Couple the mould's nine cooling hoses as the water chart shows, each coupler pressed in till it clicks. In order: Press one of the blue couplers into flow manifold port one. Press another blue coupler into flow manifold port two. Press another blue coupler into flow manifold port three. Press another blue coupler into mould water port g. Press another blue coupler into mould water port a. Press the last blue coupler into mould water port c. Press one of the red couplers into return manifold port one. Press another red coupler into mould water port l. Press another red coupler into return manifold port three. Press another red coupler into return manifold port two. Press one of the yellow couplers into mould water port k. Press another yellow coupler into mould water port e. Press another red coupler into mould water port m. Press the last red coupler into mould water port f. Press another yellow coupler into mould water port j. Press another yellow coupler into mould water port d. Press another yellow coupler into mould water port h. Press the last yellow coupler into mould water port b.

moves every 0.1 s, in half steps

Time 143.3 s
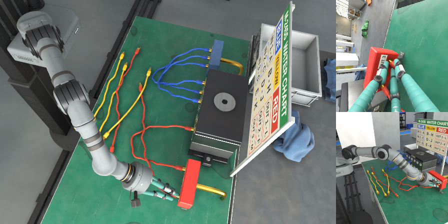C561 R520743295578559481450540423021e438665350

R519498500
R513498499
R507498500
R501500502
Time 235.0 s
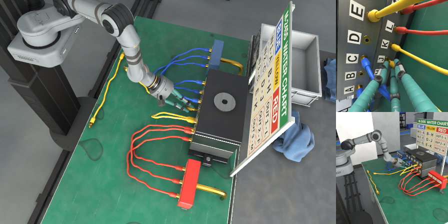C561 R540750395579558480451541423020e466652423

R512498497
R512498497
R511498498
R511498498
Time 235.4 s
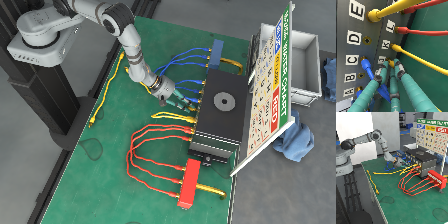C561 R542750395579559480450541423021e467653423

hold
hold
hold
hold
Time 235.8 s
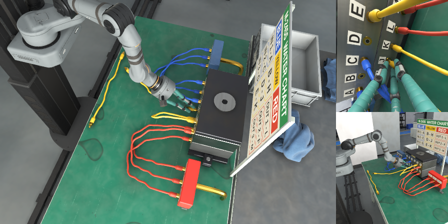C561 R542750395579559480450541423021e467653423

R515498498
R521498496
R523496495499498498500
R526496496
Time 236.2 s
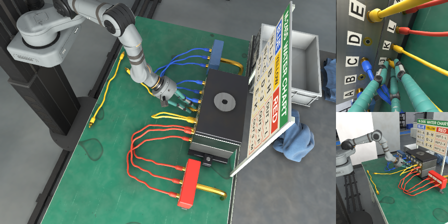C561 R543750395578559481450540423021e468653423

R531496493
R533496493500498496500
R527494495
R527492495
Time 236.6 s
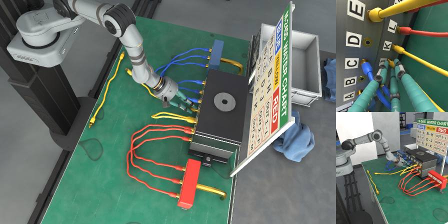C561 R544751394578561482450541424021e469653422

R527490495496498493500
hold
R519492497
R512494500
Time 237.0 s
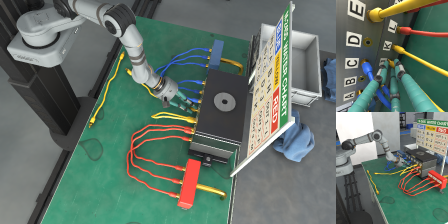C561 R544751394578560482451541423021e468653422

R504496500
R497498502
hold
hold
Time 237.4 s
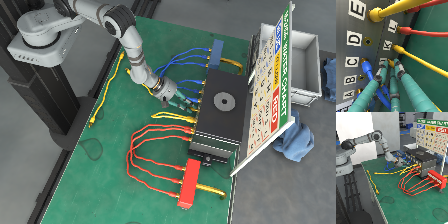C561 R544751394579558481452541423021e468653422

R497498502500500500515
hold
hold
hold
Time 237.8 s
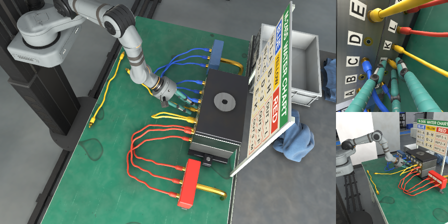C561 R543750395579558481452541423035e467653422

hold
hold
R501498502
R498494501
R492488503
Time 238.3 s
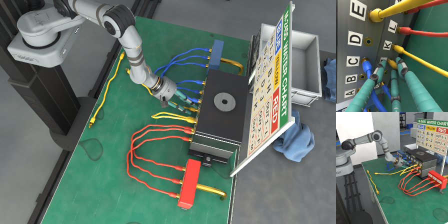C561 R543750395579558481452541423036e467653422

R480476506
R467466511
R456452513499496498500
R451442516499492498500
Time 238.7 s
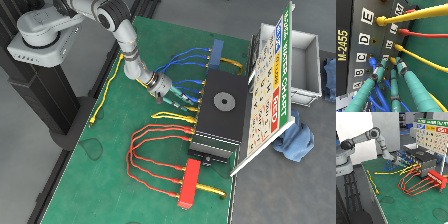C561 R537743396580558482452541422035e462646423

R455428519499482498500
R459420521500474500497
R466422521500468500500
R470434524502462499500
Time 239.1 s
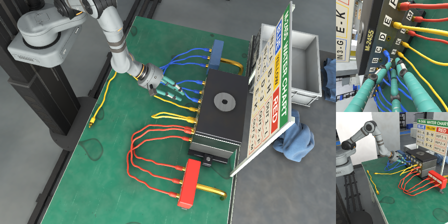C561 R528727400582557495466541415030e453630420

R472466523502460499500
R472492520502460499500
R473508521502462499500
R472514520502462499500
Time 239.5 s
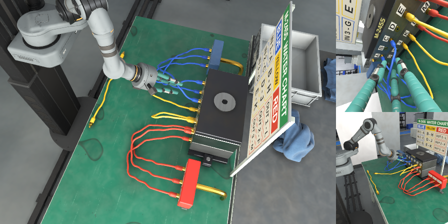C561 R522723405580557518491541409033e449627411

R471518521500460500500
R472520520500460500500
R473520521503462501500
R473520521501462502500
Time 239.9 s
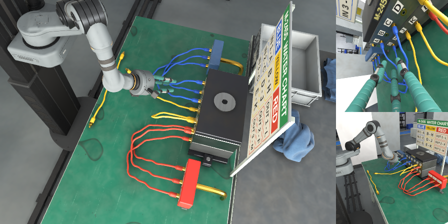C561 R516727410572557540517541410033e450631400

R472518523500462500500
R473518521500462500500
R473518521500464500500
R473518521500464500500
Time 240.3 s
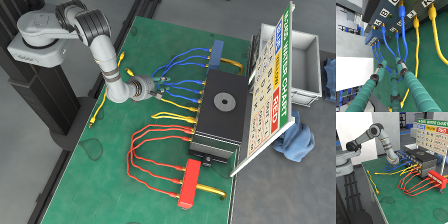C561 R510731415557557558542541419033e453636393

R473518524500462500500
R474518523500462500500
R474518523500464500500
R473518521500464500500
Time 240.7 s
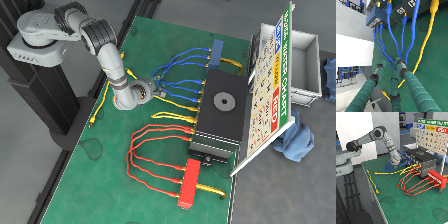C561 R504735420539557572563541434033e457642390

R472518523500462500500
R473518521500462500500
R474518523500462500500
R473518524500464500500
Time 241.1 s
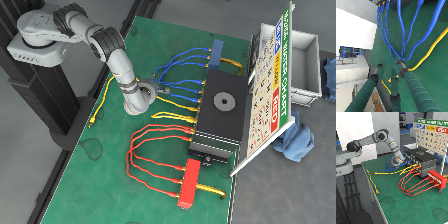C561 R498739424517557580579541454033e463648389

R473518524500464500500
R472518523500462500500
R474518523500462500500
R474518523500464500500
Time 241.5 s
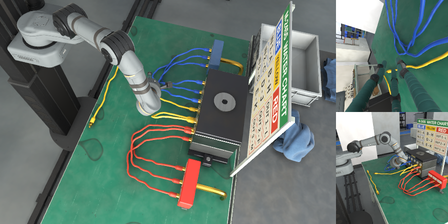C561 R492743429494557582588541478033e470654392

R473518524500464500500
R472518523500462500500
R472518523500462500500
R472518523500462500500
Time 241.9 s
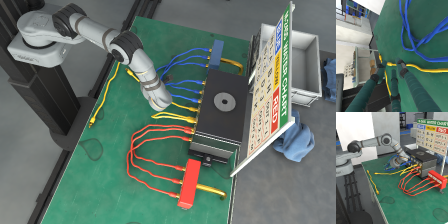C561 R485747434471557577591541503033e476660398

R473518524500462500500
R473520524500464500500
R473520521499466498500
R478518518499470498500
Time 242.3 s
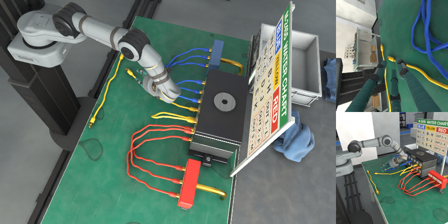C561 R479751438452557567587541528033e482664407

R485514514500478500500
R489508509500486500500
R495504503
R497500499500498500500
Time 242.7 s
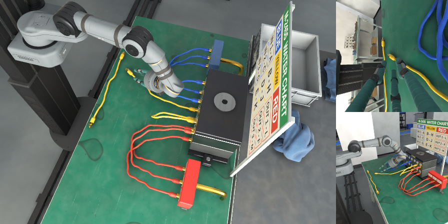C561 R477753441444557560583541538033e484666412

R499500498
hold
R501500502
R495502508
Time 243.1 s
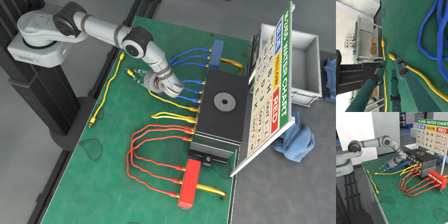C561 R477753441444557560583541538033e484666411

R488504515497498499500
R477510524497496499500
R468514532500496500500e502496525
R463518535500496500500e499498529
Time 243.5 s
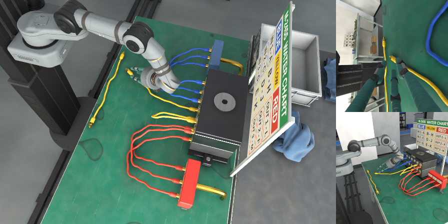C561 R471756446443557559582541540033e484665415

R463520535500496500500
R470524528
R480528517500498500500
R489526509
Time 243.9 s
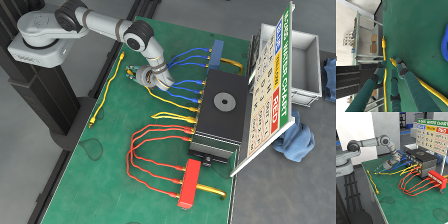C561 R466761452442557558581541541033e484666419

R496522505
R498516501
R500510500
R500510500497500499490
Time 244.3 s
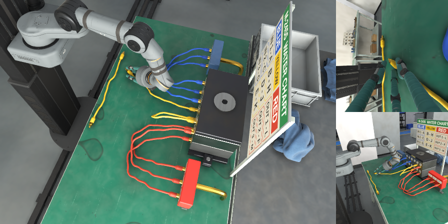C561 R465763452442557558581541542033e485669419

R500510500497500499490
R500510500497500499490
R500510500498500501480
R498506501500500500500
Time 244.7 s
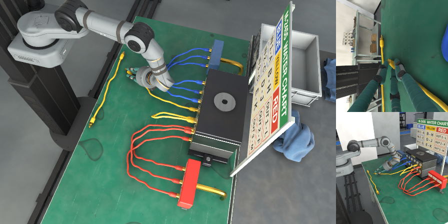C561 R466763452441557558581541542022e485669420

R498506501
hold
hold
hold
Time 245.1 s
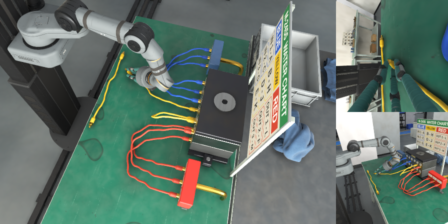C561 R466763452442557558581541542021e484669419

hold
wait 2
R498498501
R500488500
R505472497500506500500
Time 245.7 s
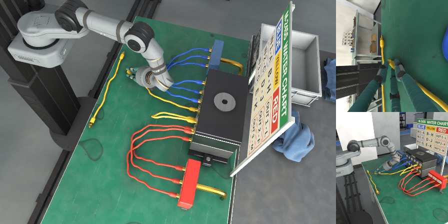C561 R466763452442557558581541541021e484667419

R508458490500512500500
R516452480500522500500
R522452472501528502500
R526458470501534502500
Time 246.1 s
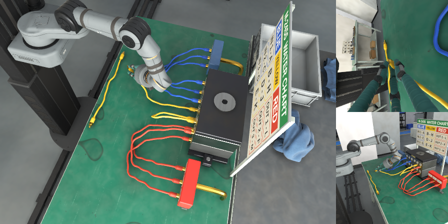C561 R469753448451558565587541529021e481658413

R526464467501538502500
R528472466503538501500
R530478465503538501500
R531482466500538500500
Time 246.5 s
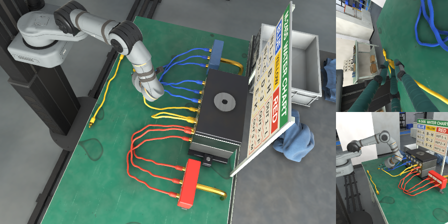C561 R475747441471557576591541504021e474653402

R531482466500538500500
R528482466500538500500
R528482466502538499500
R528484466502538499500
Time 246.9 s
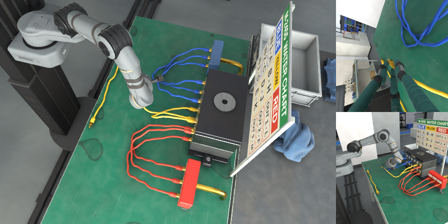C561 R481743434494557582588541478021e466648393

R528484466500538500500
R528484466500538500500
R528482466500538500500
R528482466500536500500
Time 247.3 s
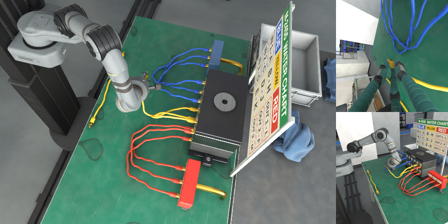C561 R488739427517557580578541454021e459644388

R530484465500536500500e467482500
R528484466500538500500e467482500
R528482469500538500500
R528482466500538500500
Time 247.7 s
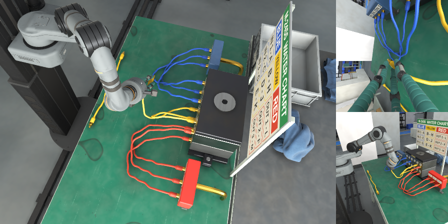C561 R494735419539558572562541433021e452639387

R528484466502536499500
R529484468502538499500
R529482468500538500500
R528482466500538500500
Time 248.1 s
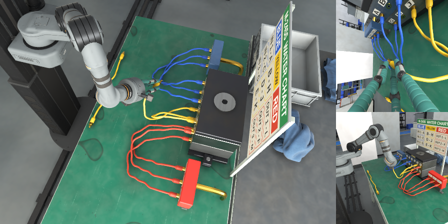C561 R500732412558557558541541419021e447635389

R526484467500538500500
R528484466500538500500
R529482468500538500500
R529482468500538500500
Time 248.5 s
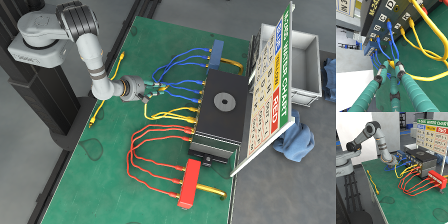C561 R507728405572557540517542411021e445631394

R528482466500538500500
R528484466500538500500
R529484468500538500500
R529484468500538500500
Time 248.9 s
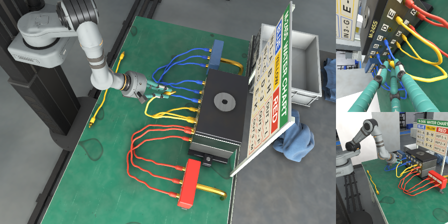C561 R513724398580557518491542410021e444627402

R528488469498538501500
R528494469498538501500
R529500468500538500500
R532506468499534498500
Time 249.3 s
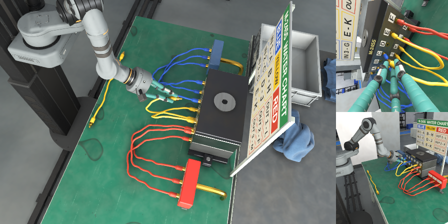C561 R519723391582557495466542416021e447626411

R534512472497530499500
R536518478498520501500
R540522484500512500500
R539524487500506500500
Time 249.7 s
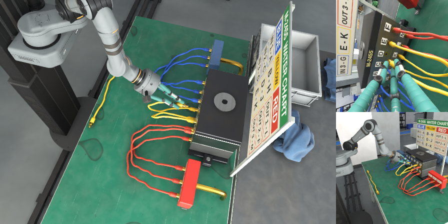C561 R527726385580557482453542422021e453630416

R537524491
R526516493
R517510497
hold
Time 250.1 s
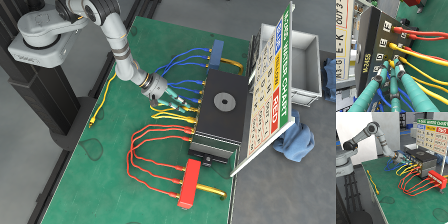C561 R533730384580557482452541422021e457634415

hold
R500500500
hold
hold
R504500500
